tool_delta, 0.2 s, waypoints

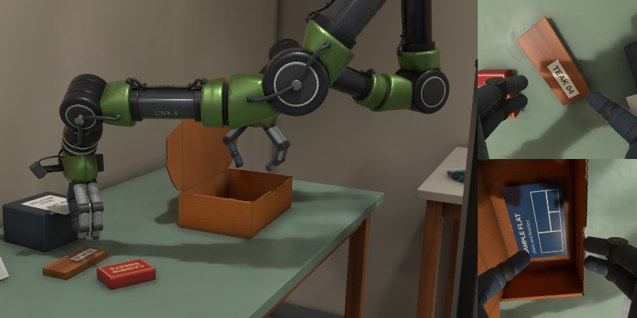R 44 333 1405, 2 100 -1, 92 -2 -39, 55, tips 0 -38 137, 12 34 135, -12 35 136. L -265 393 1133, 6 99 -12, -45 13 88, 63, tips 0 41 140, 12 -39 140, -12 -40 141. Base. Camera 455, 1 22 98, 100 -3 0

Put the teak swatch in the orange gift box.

R500500500500500500497t500504497i500499499m500498499 L505497506490495452501t500500500i500500500m500500500 B500500500
